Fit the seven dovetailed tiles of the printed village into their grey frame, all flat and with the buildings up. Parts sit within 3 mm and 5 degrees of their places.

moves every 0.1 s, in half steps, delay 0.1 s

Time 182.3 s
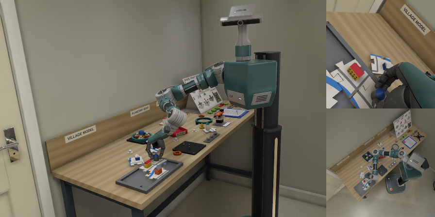C515 R481634556498600500404499528021t515531624i523566625m505567625r490543556l478542551e496581631

Rt500496500i500505500m500504500
R503500501i500503500
Rt500495500m500502500r500500503l500499501
R502500499t500496501i500501500m501500500r500499504l501498505
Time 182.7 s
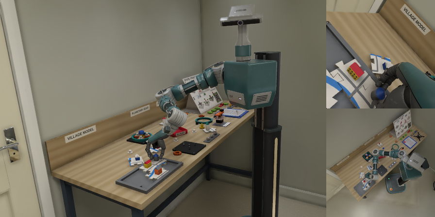C515 R481635556498600500404499528028t515527624i523570625m505571625r490543556l478542551e496581631

Rr500498507l500499504
R504494498r500499504l500499503
R503484501t500499500r500501503l500500502
R502464506r500500502
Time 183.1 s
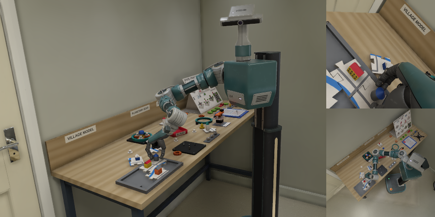C515 R481633556498600500404499528032t515524624i523571625m506571625r490541563l478540556e495581631

R502446516500498500500t500497500i500502500m500502500r500500502l501500502
R502434538500494500500t500497500i500503500m500503500e492464544
R504434563500490500500r500499501l500500502e497456572
R505450591500488500500r500499501e511460606
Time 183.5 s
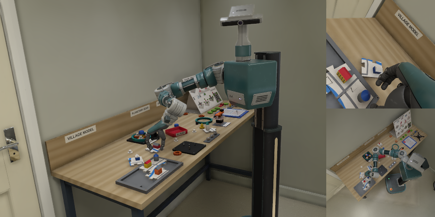C515 R481623562498600499403498525037t515521624i523573625m506573625r490541564l479540558e494577636

R507472612500484500500r500499501e529466631
R509488624502484499500l501499501e548468645
R508494626502484499500r500500501e567464650
R508498626500484500500e588456648
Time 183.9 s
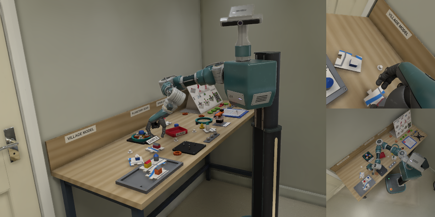C515 R482617586498600499401499515038t515520624i523573625m506574625r490540566l479539559e500569662

R509500628500484500500
R507500629502486499500
R507500629502486499500
R507500629500488500500
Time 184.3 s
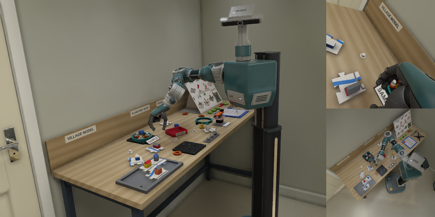C515 R484617616499600499400499502038t515520624i523573625m506574625r490540566l479539560e529556696

R507498629500488500500
R507498629502488499500
R507498629500488500500e636438533
R507498629500488500500
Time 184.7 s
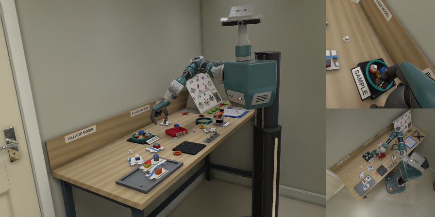C515 R485617644500600500400500493038t515520624i523574625m506574625r490540566l479539560e558542708

R507498629500490500500
R509500628499490498500
R507500624500490500500
R505498614500492500500e526440485
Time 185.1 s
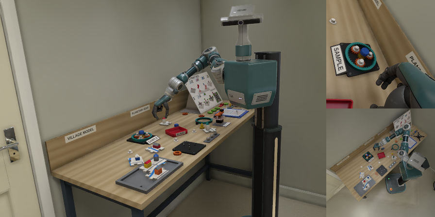C515 R486617668500600499401500486038t515520624i523574625m506574625r490540566l479539560e573532708

R504498604503492501500e517462489
R504498600503494501500e525502498
R506500605502494499500e536540509
R508506598500492500500
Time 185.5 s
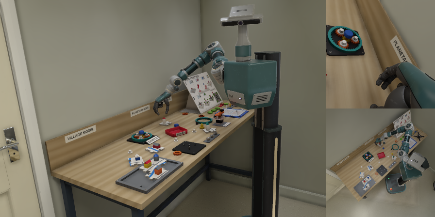C515 R487617694500600500402500481038t515520624i523574625m506574625r490540566l479539560e581527706

R506516578
R503524550500496500500
R502530525
R501530508
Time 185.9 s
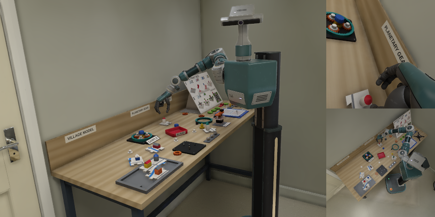C515 R488622707500600499402500478038t515520624i523574625m506574625r490540566l479539560e584536708

R500522500
R499510498
hold
hold
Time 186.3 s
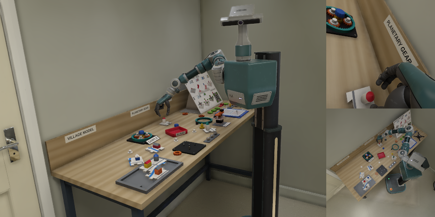C515 R488625708500600500402500478038t515520624i523574625m506574625r490540566l479539560e583537708

R500498496
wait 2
R500500496
R501506493t500502500i500499500m500499500
R501518491t501507499i500497500m500497499r500500498l500501499
